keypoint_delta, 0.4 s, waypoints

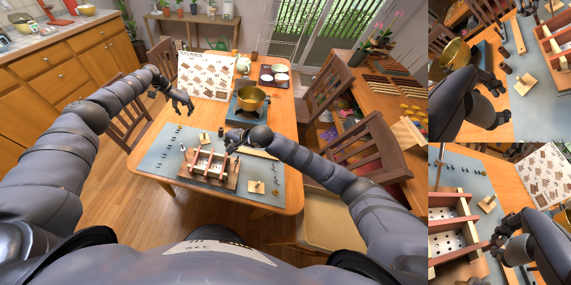R 74 539 366, -4 100 2, -50 -4 87, 9, tips 15 35 124, 24 59 126, 6 59 125, -10 42 56, -22 42 51. L -153 499 554, 0 100 0, -100 0 -1, 30, tips 15 -24 124, 24 -69 126, 7 -69 125, -10 -40 66, -22 -39 59. Base. Camera 700, 0 81 59, 100 0 0

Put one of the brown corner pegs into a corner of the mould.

R499516500496500506505501491t502518493i498489496m501492497r500500500l500500500 L501499499500500501500500501t500500500i501501500m500500500r500500500l500500500
